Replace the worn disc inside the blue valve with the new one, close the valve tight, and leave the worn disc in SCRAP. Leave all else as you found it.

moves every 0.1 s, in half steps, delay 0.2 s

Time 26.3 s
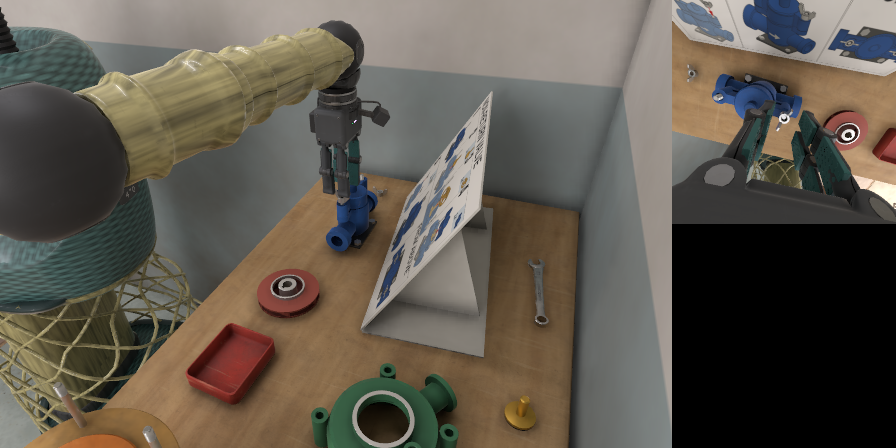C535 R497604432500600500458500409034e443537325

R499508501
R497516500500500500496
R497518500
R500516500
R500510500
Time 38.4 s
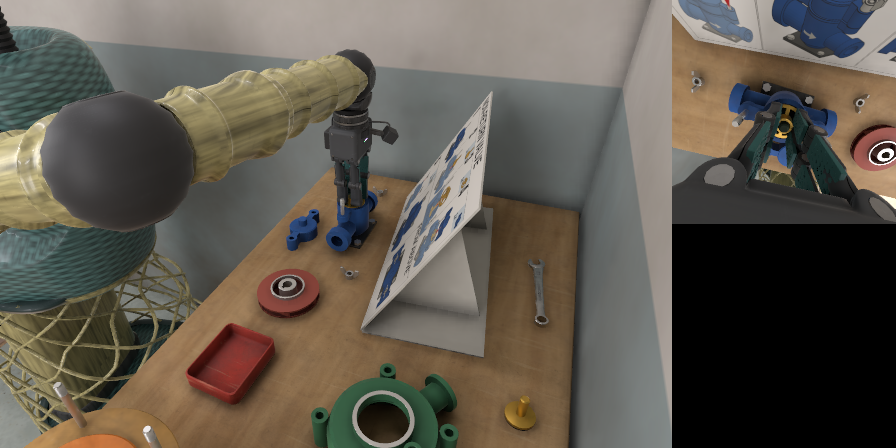C535 R502618444500600500458500409017e453542336

hold
R500484500
R500468500
R500452500
R497446506
R488454524
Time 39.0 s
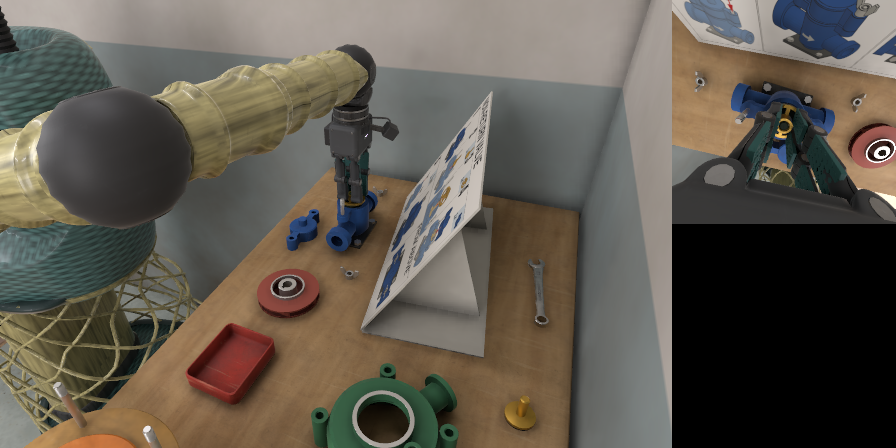C535 R503615443500600500458500409017e452541336

R476468549
R464484576
R454498593
R451516596
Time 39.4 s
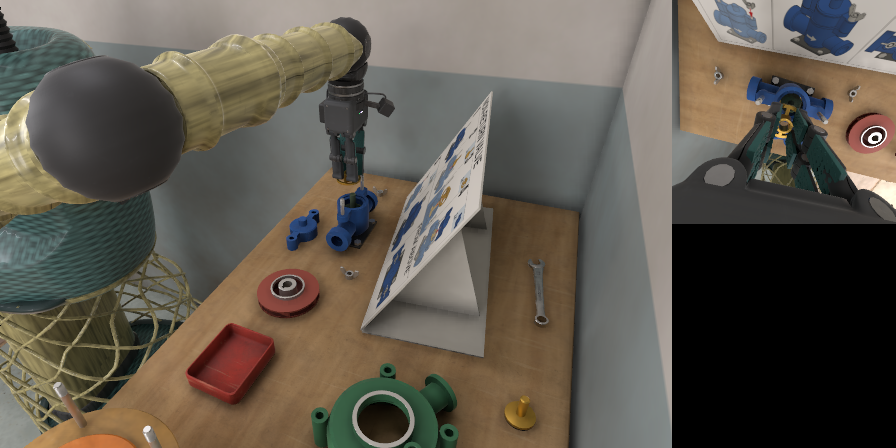C535 R500605449500600500458500409017e452535339

R456534588
R468564563
R481590537
R492604517e527554515
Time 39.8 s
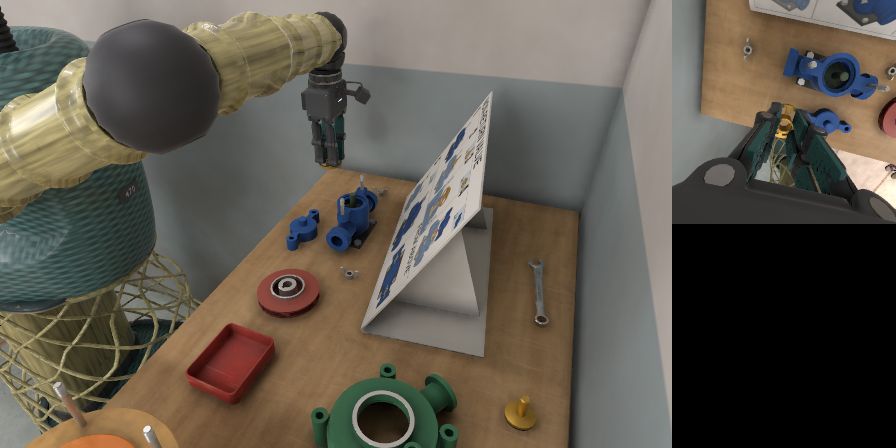C535 R490608468500600499458499409017e458533354

R499600504e523554508
R500580500e516540504
R499552499e510528501
R500526500
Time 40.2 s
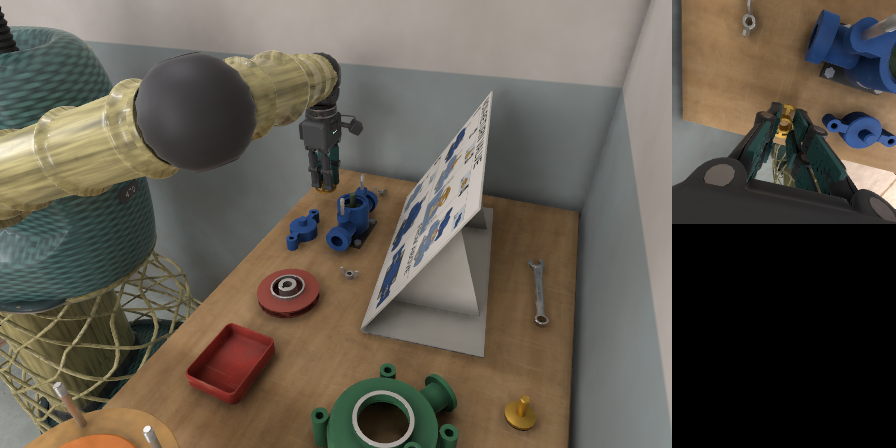C535 R488629473499600500458500409017e464543359

R500514500
hold
hold
R500500500
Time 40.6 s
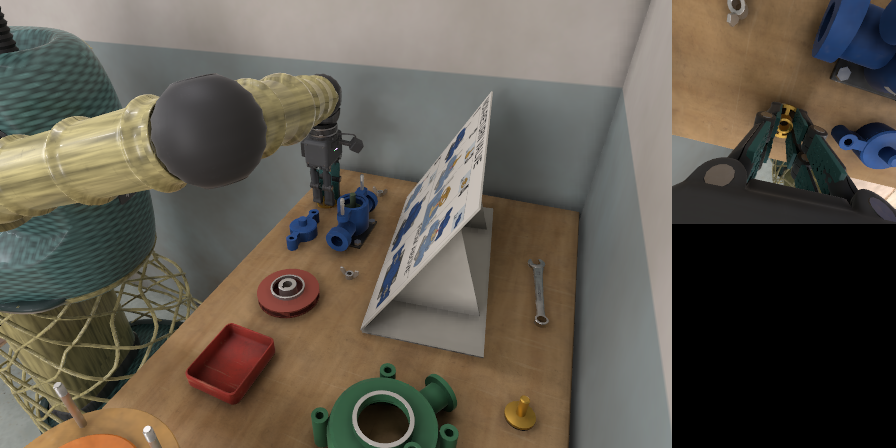C535 R488637473500600500458500409017e465547360

hold
hold
hold
R500500500500500500517
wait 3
R500494500
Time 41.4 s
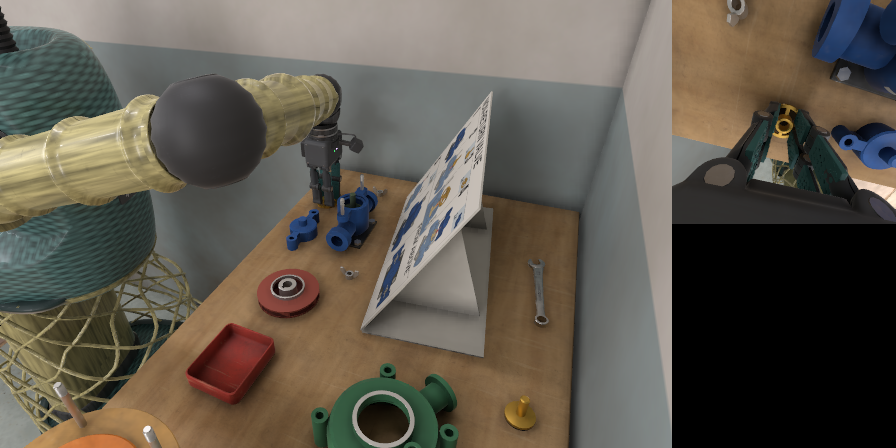C535 R488637473500600500458500409031e465547360

R500482500
R499462501
R499436501
R499414499
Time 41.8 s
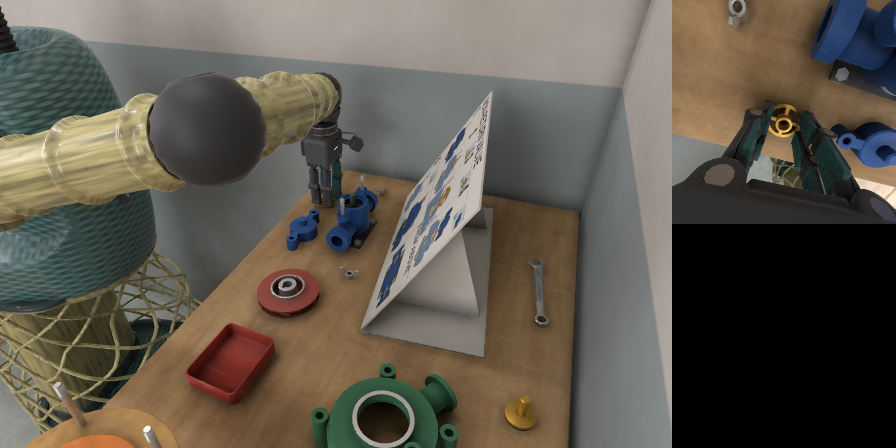C535 R488635473500600500458500409034e465546359

R503402494
R508406483
R519424463
R531446441
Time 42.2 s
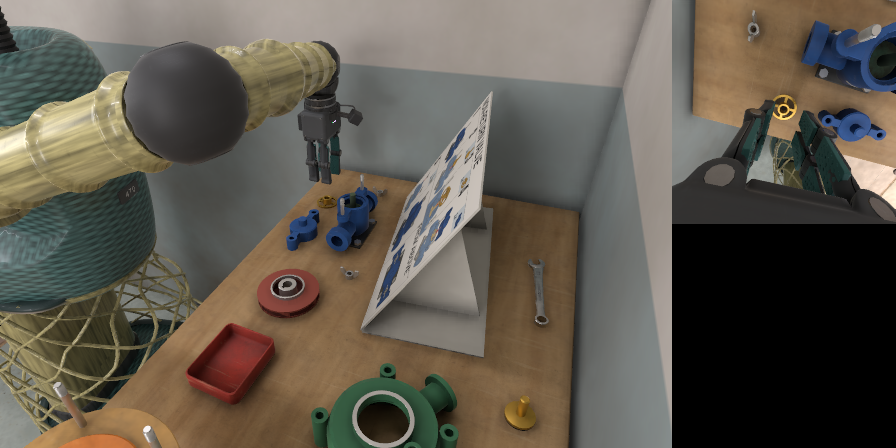C535 R488618473500600500458500409034e461537358

R540472419
R544492412500502500497
R542502414
R537502425499500499497
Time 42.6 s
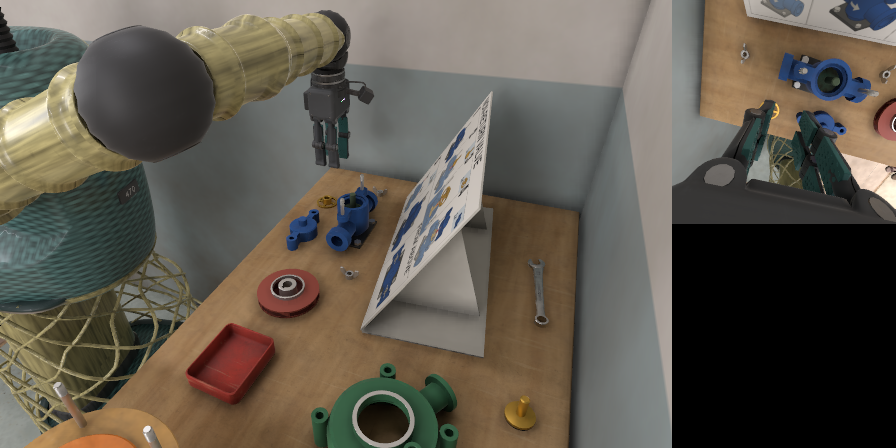C535 R494606461500600500458500409034e455534348

R527502445
R516500468
R507500487
hold
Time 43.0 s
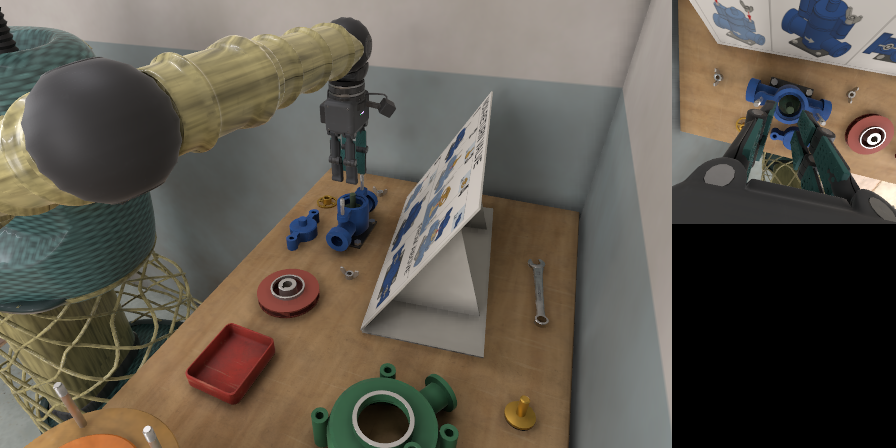C535 R502606445500600501458501409031e451536336

hold
hold
hold
R500514500
R500528503
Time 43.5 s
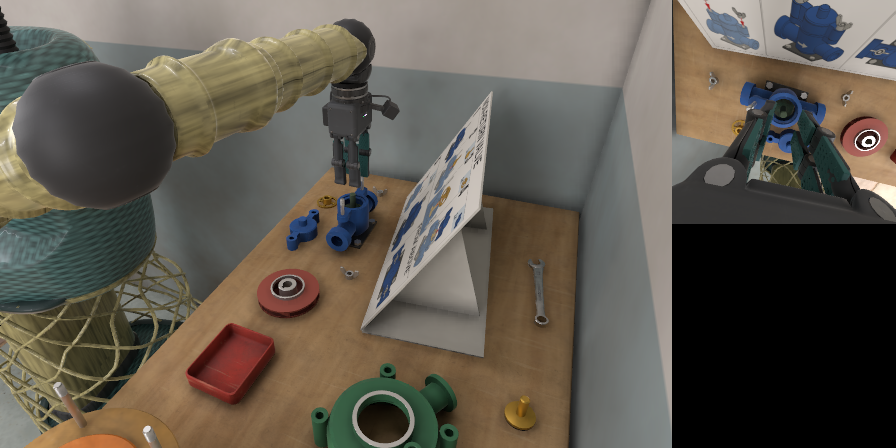C535 R503606443500600500458500409031e450536335

R500540503
R499542501500500500497
R500538500
R500528500
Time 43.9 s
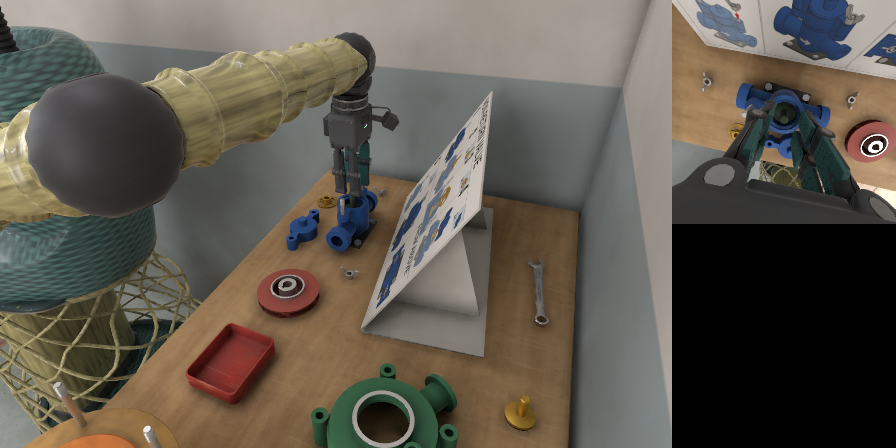C535 R503613443500600500458500409031e451539336

R499516501
R499504501500500500472
hold
hold
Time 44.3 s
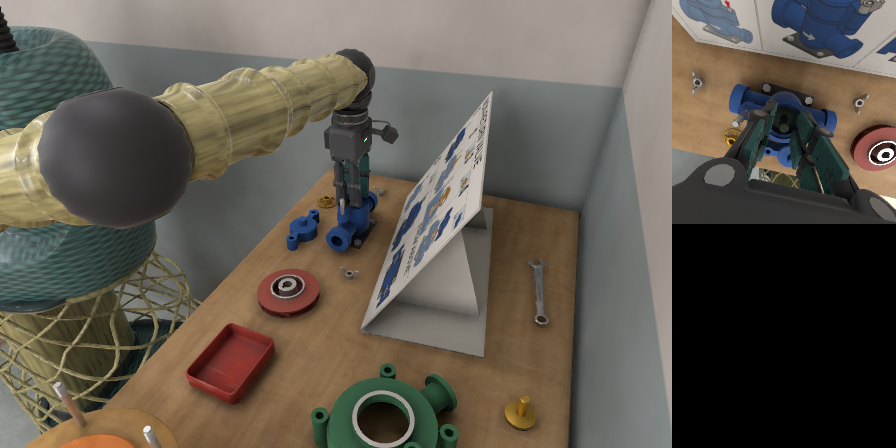C535 R503618444500600500458500409025e452542336

hold
hold
hold
R500484500
R500468500
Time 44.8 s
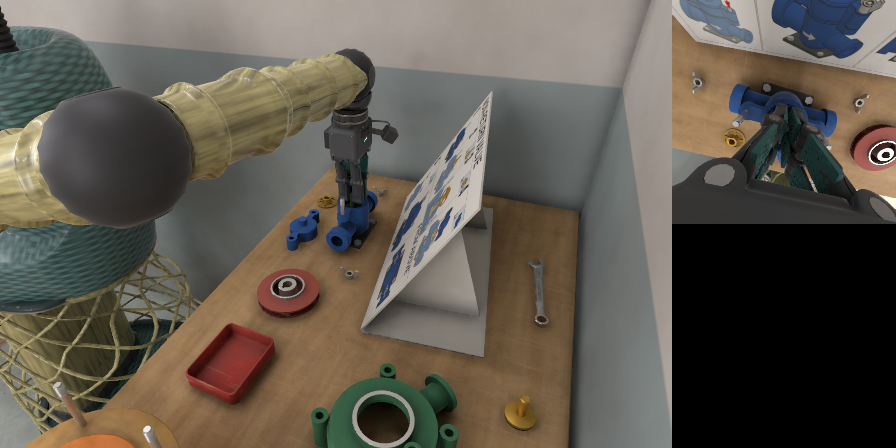C535 R503618444500600500458500409005e452542336

R500450500
R499440499
R493436488
R484444474e475482474
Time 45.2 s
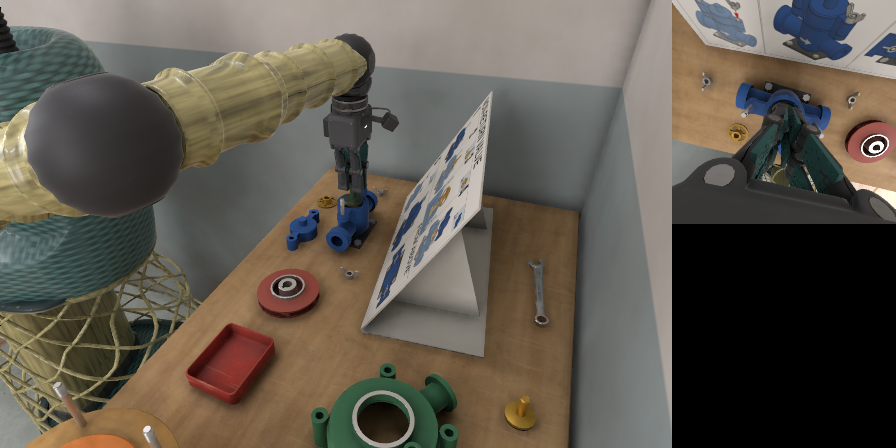C535 R503610443500600500458500409005e451539336

R467462444
R455482419
R446494406
R445498404
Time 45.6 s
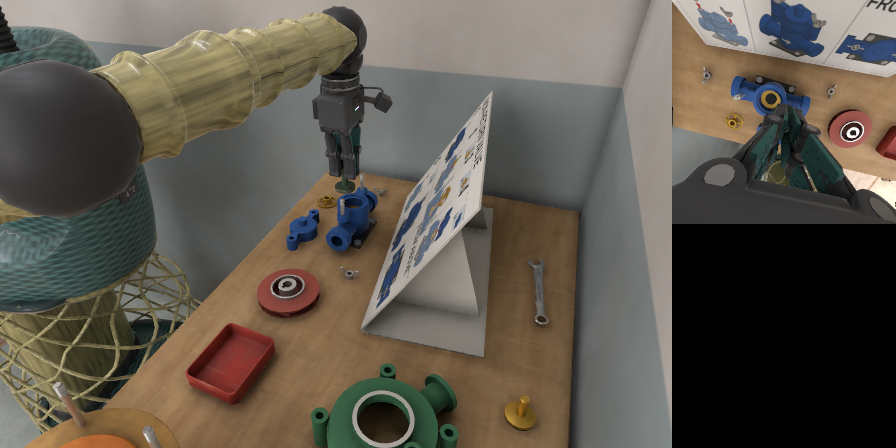C535 R498600435501600500458500409005e445534329

R445500404
R445500404
R445500404
R445500404e417526425
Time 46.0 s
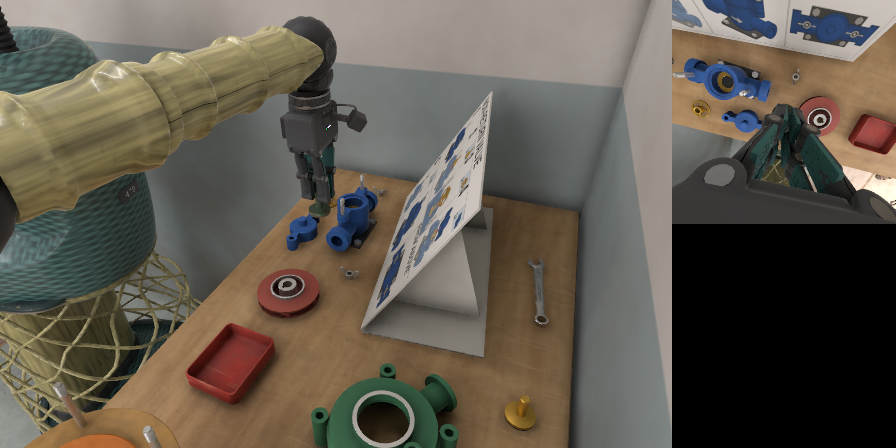C535 R486600414501600500458501409005e430536311

R445500404e413530426
R445500404e409530431
R445500404e403530437
R445500404e399534441
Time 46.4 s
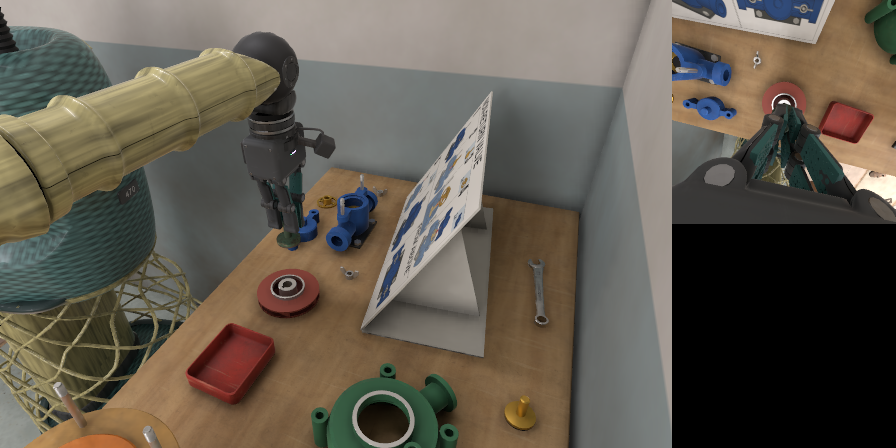C535 R474600393501600501458501409005e411541294

R445502404e398538445
R446508406e398542451
R452528417e408550458
R459554429e421552467
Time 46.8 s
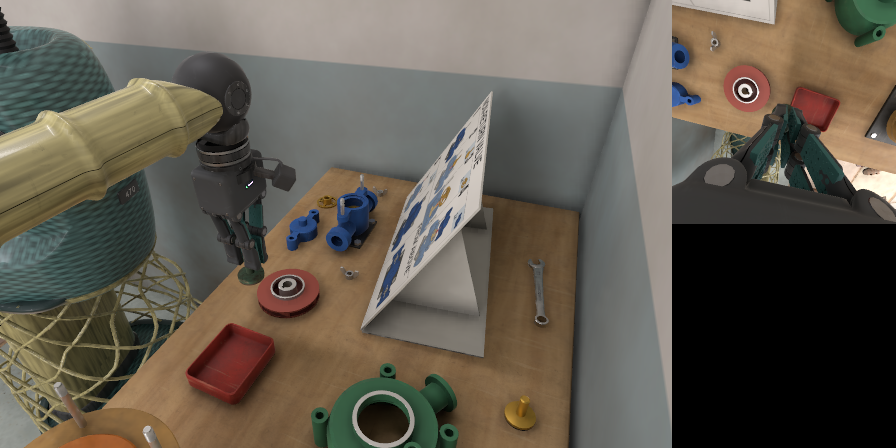C535 R462600373501600501458501409005e389549280

R474578454e450548478
R487590479
R497576494
R500548500
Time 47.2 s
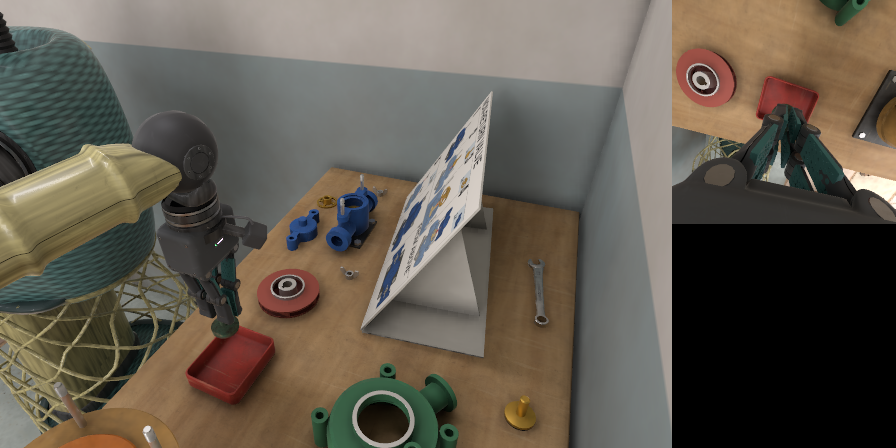C535 R454613360500600501458501409005e372559273

R499520501
R499506501
hold
hold
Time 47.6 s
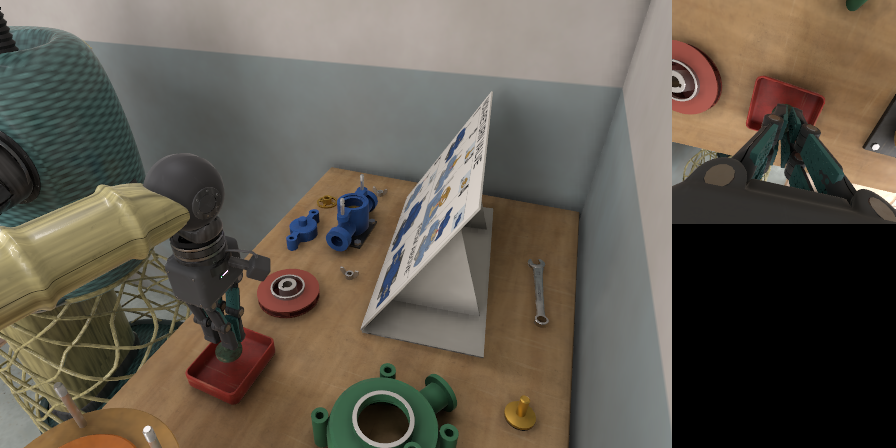C535 R454622359500600500458500409004e371563272

hold
hold
R500496503
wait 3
R501502501
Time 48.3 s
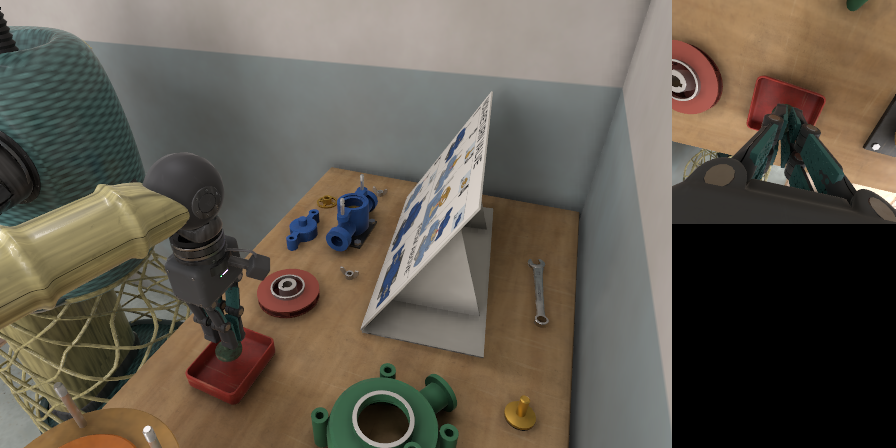C535 R454622360500600500458500409004e371563272

R501506501
R499510501
R499510501
R500510500
R500510500
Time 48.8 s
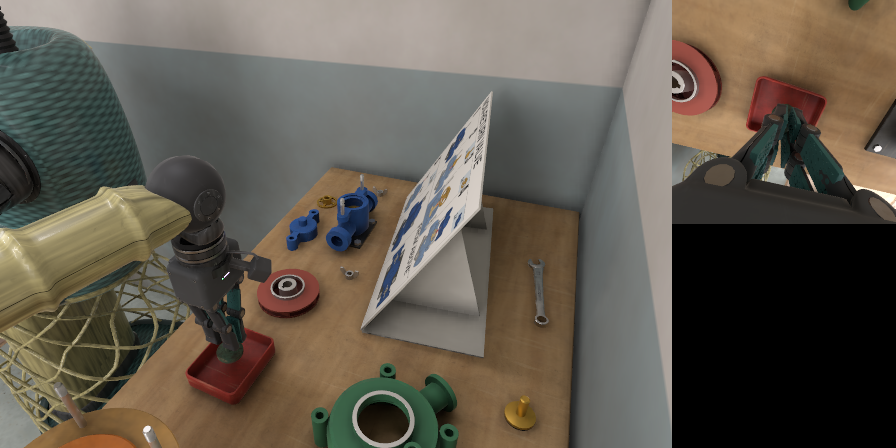C535 R454623360500600500458500409004e372564272

R500510500
R500510503
R500510503
R499510501
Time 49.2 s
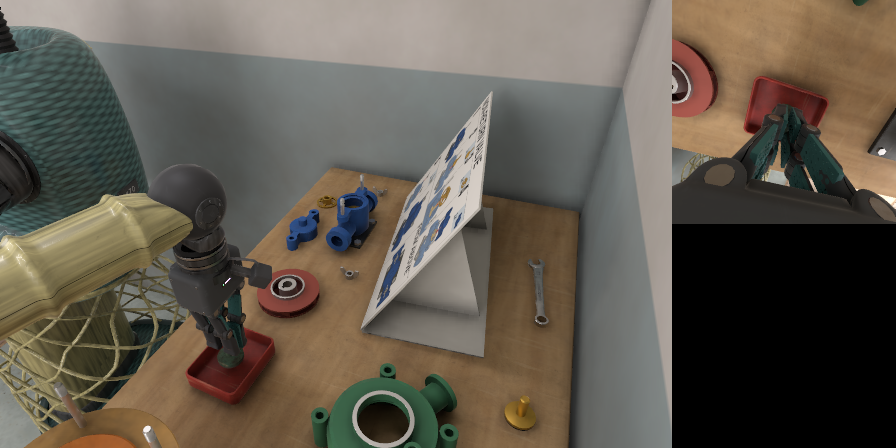C535 R454626359500600500458500409004e372564272

R500510500
R500510500
R501510501
R500510503
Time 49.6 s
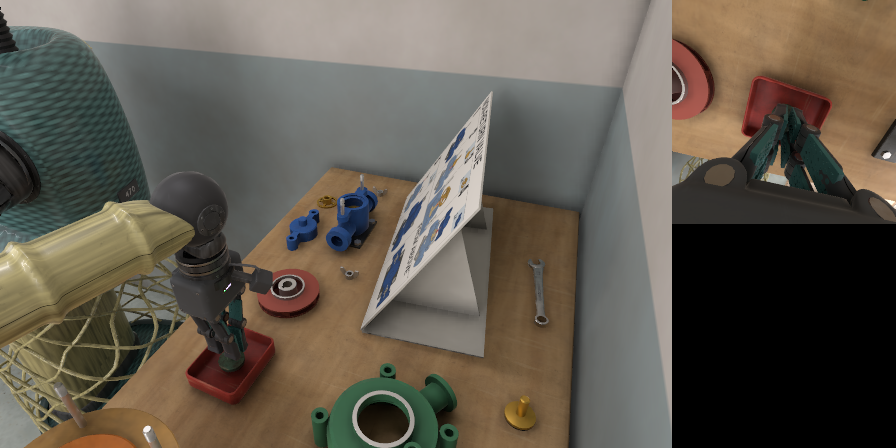C535 R454628360500600500458500409004e372565272

R499510501
R500498500
hold
hold
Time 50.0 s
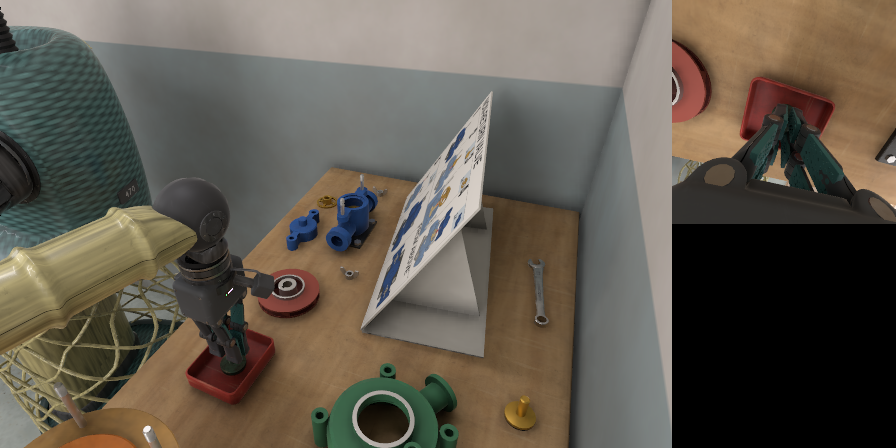C535 R454630360500600500458500409004e372565272

hold
hold
hold
R499500501500500500518
hold
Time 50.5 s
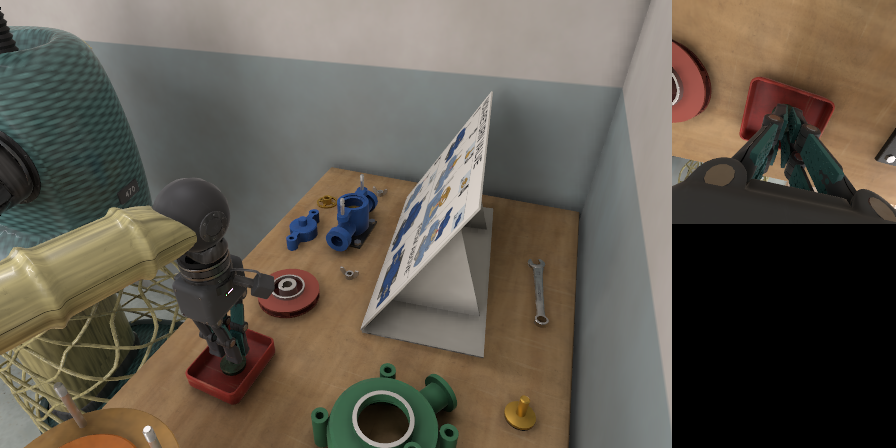C535 R454630360500600500458500409004e372565272

hold
hold
hold
R500490500
R500474500
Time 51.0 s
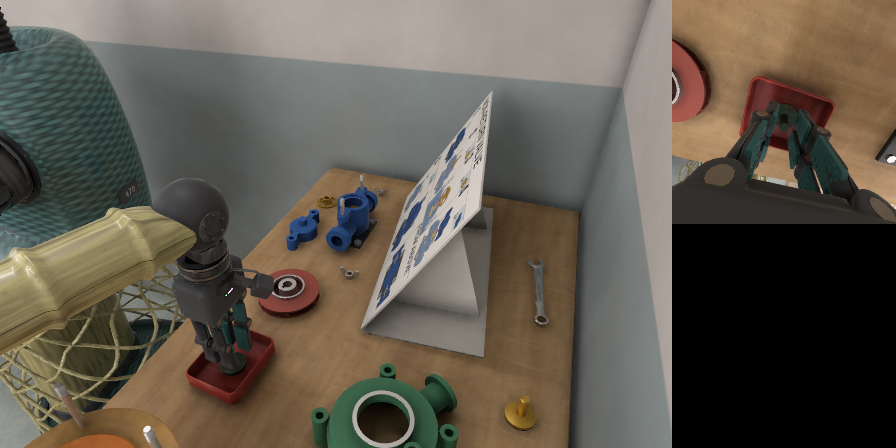C535 R454630360500600500458500409024e372566272

R503450500
R507430501500498500500
R528428496
R558440491499496501503
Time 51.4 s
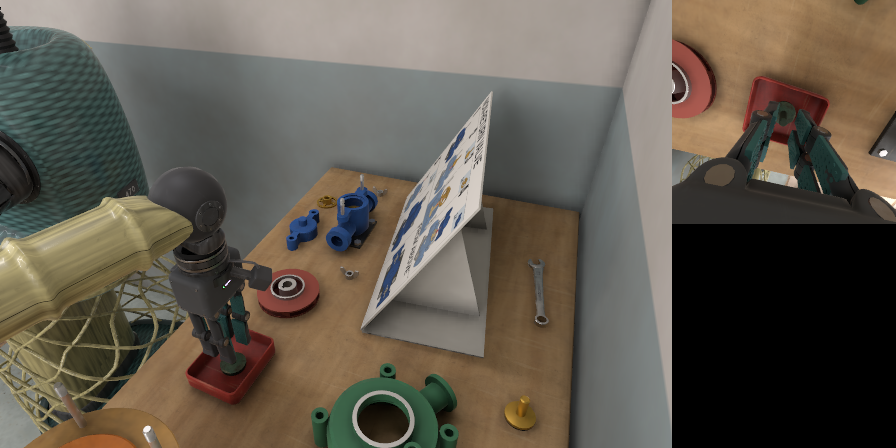C535 R454625359500600500458500409024e371564272

R583458485499496501503
R598474480e561484519
R604484480500498500500
R607490480
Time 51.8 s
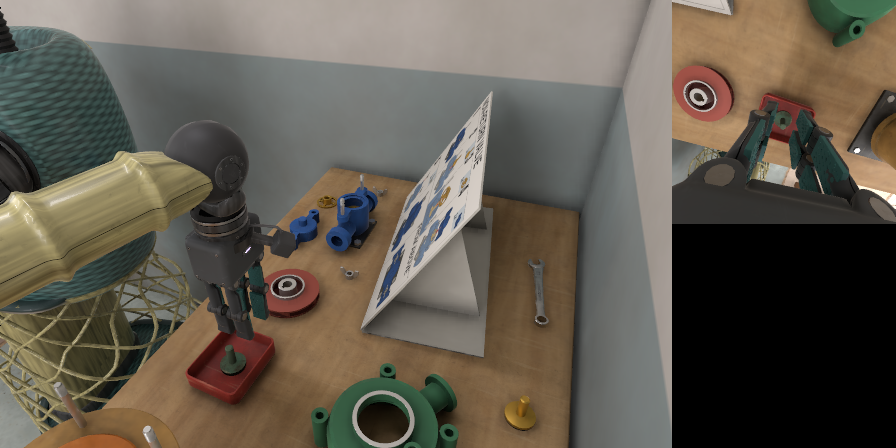C535 R465612357500600500460500408027e378557275

R607492480500498497500
R606492481
R604494480499498499500
R605496478499496499503e568498533
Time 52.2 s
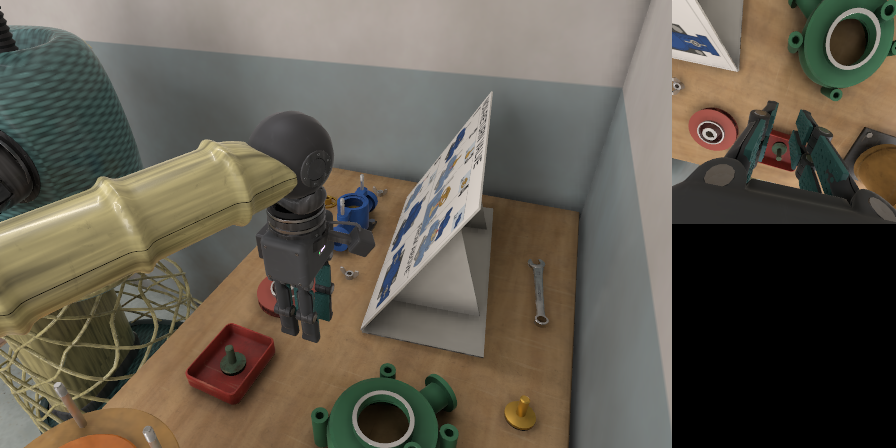C535 R488609353499600501461500408027e392554280

R605500478
R607504477498498496500
R607508477498498496500
R605514475499496499500
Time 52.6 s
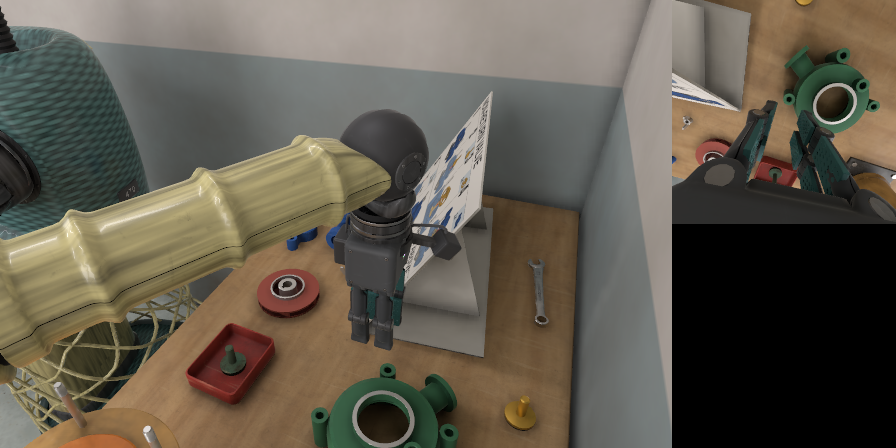C535 R510608348498600501463500407030e407553287

R602522473
R600530473497498497500
R590544474498498496503
R576560481498498496504
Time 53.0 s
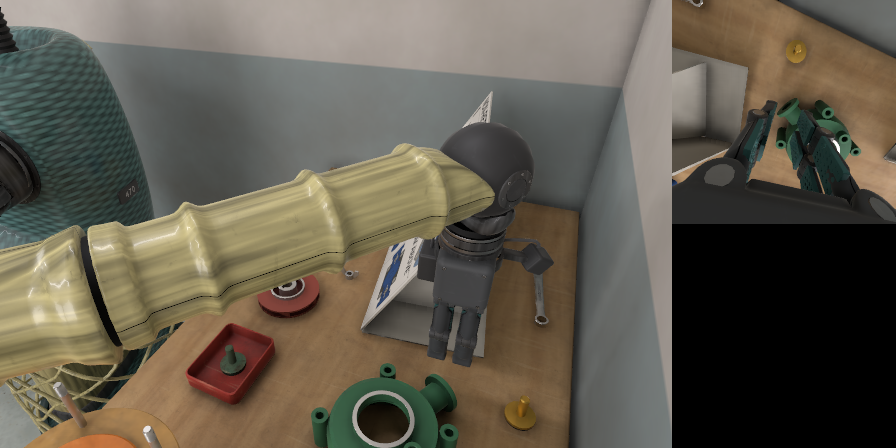C535 R533610342498600501466500406030e422553297

R552564486
R524552492
R507530498
R500512500499500499500
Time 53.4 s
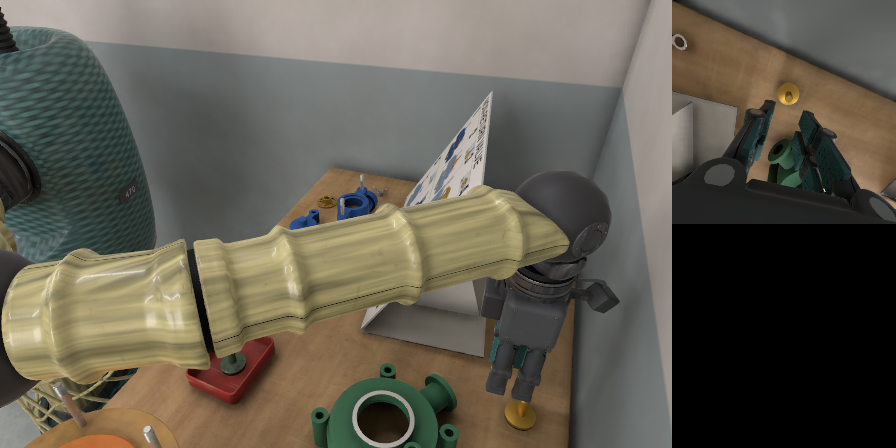C535 R549622338499600501467500406034e434559305

hold
hold
hold
hold
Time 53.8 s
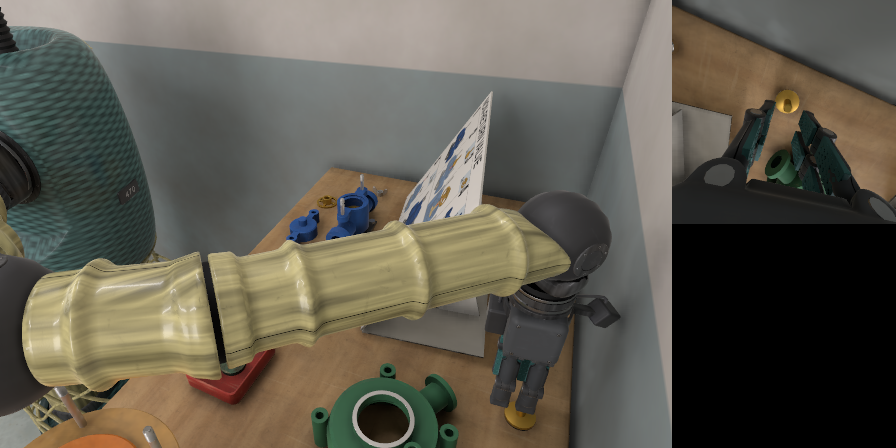C535 R550626338500600500467500406034e435560305

R500502500500500500494
R503504500
R506508500
R504510501e503512500
R501510501
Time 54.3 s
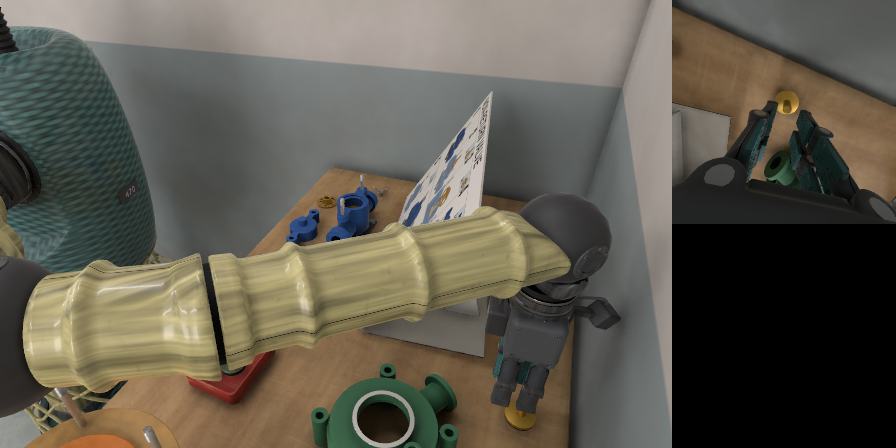C535 R551626338500600500467500406028e435561305

R499510501
R499510501
R500510500
R500510500
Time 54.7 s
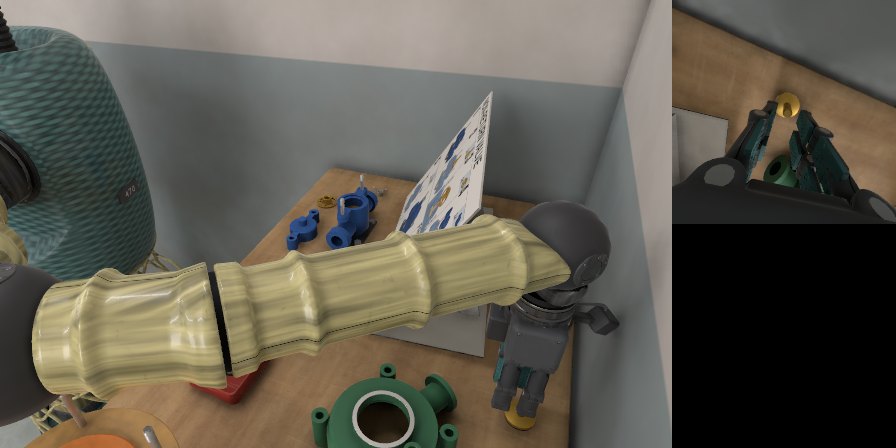C535 R551629338500600500467500406028e435563305

R500512500
R500510503
hold
R500500500
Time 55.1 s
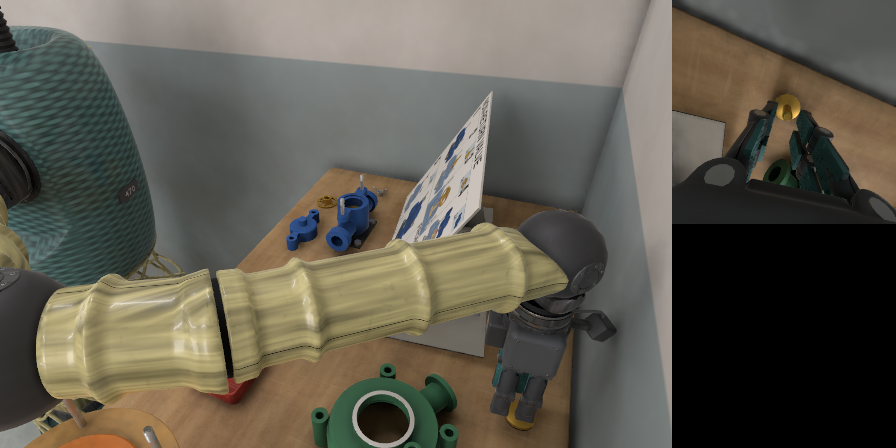C535 R551631337500600500467500406028e435564305

R500500500500500500472
hold
hold
R499498501
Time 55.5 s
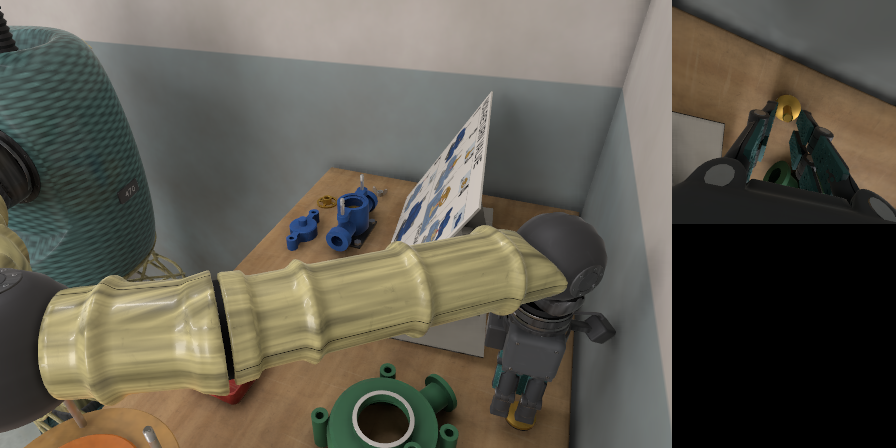C535 R551632338500600500467500406028e435564305

hold
hold
hold
hold
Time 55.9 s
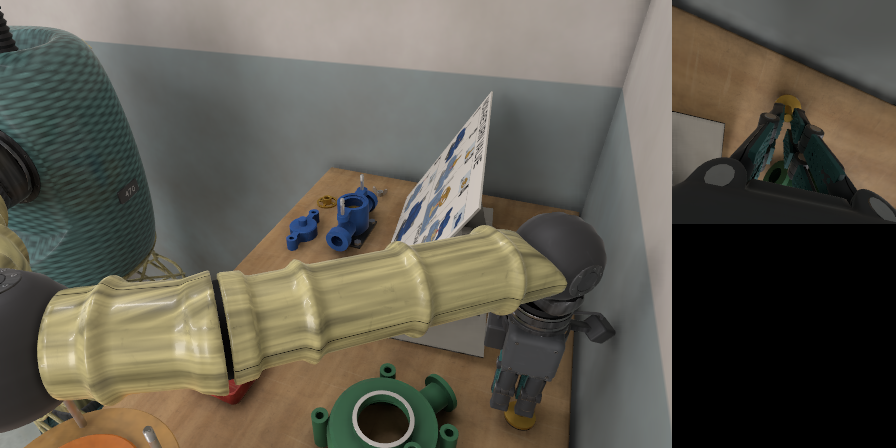C535 R551632338500600500467500406011e435564305

R500480500
R500460500
R499426501
R497404503
R489390506
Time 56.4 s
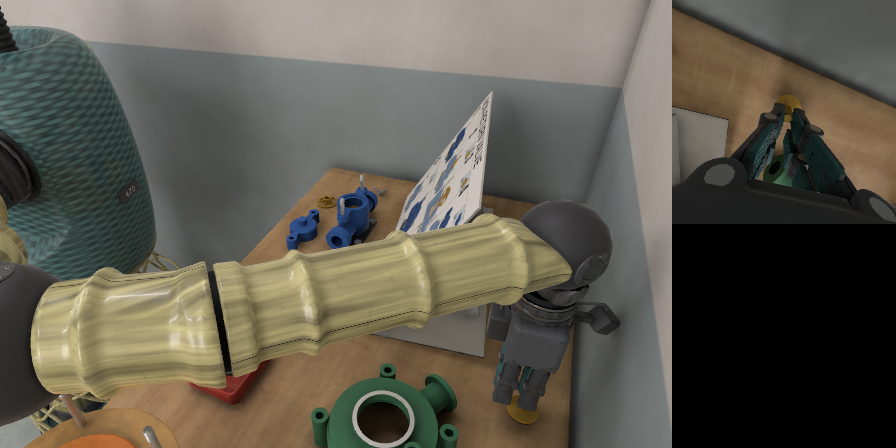C535 R551626337500600500467500406011e435562305

R475396509
R447420516
R419446522500502500500
R400474527
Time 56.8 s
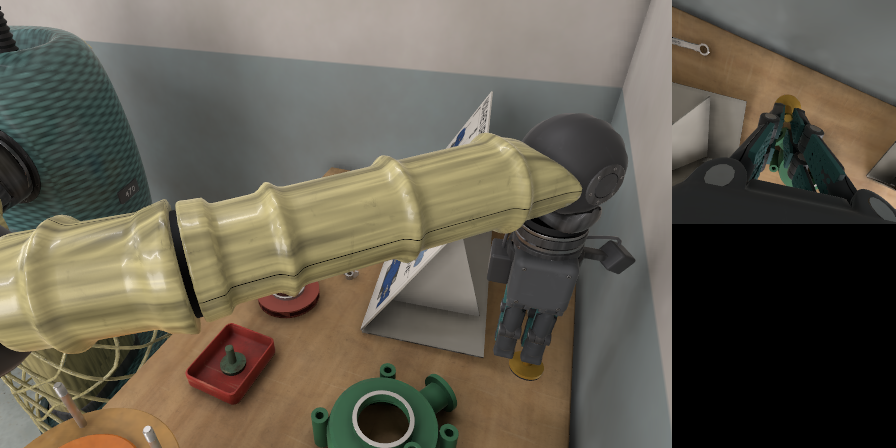C535 R547604339500600500467500406011e432553306

R392490530501502501500e429500447
R391500538
R395502544502502504500
R404500558
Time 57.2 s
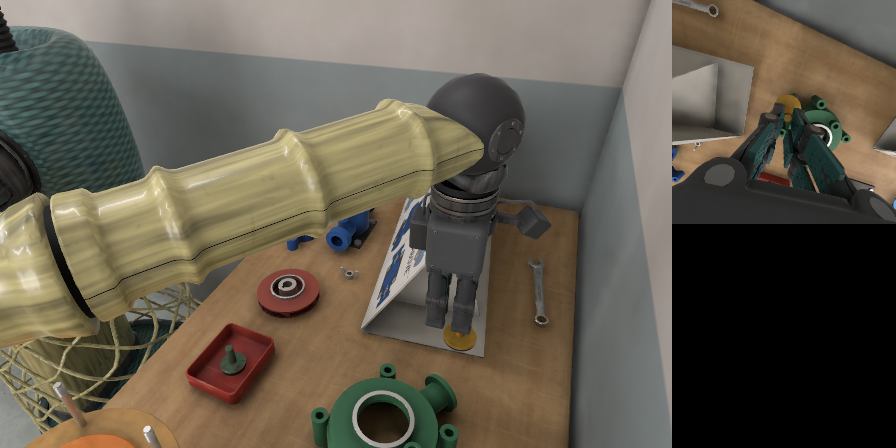C535 R526599345501600499465500406011e418549295

R413500572500502503500
R431500589501504501500
R450500601501504501500
R468502610e538486527
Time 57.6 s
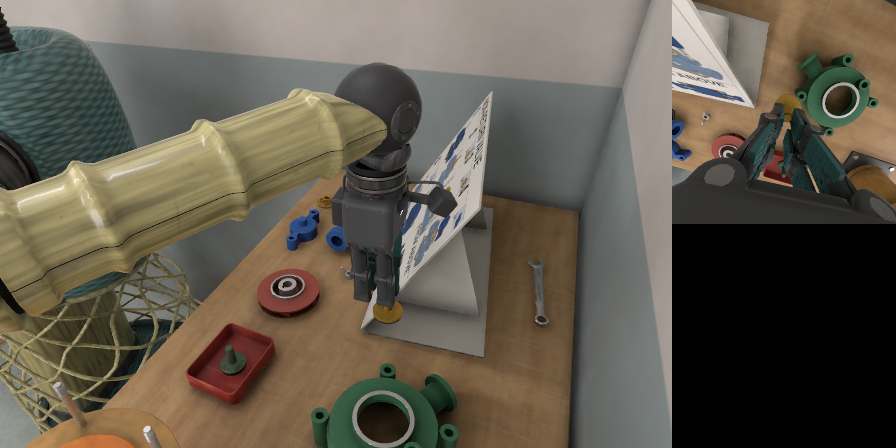C535 R506599358501600499464500407011e408548289

R481500617501502501500e551484537
R488500615501502501500e557480545
R490502616501502501500e560480550
R495500616
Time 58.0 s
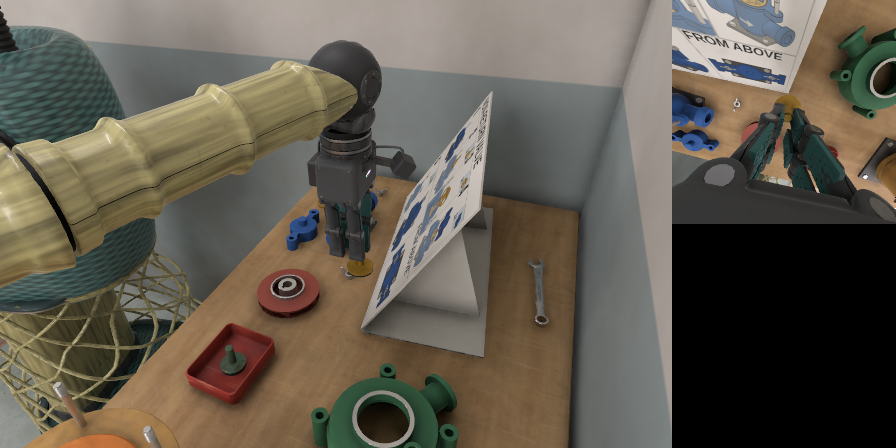C535 R500599381500600500462500408011e414544294

R498500616
R499500615500502500500
R499500615
R499500615501502499500
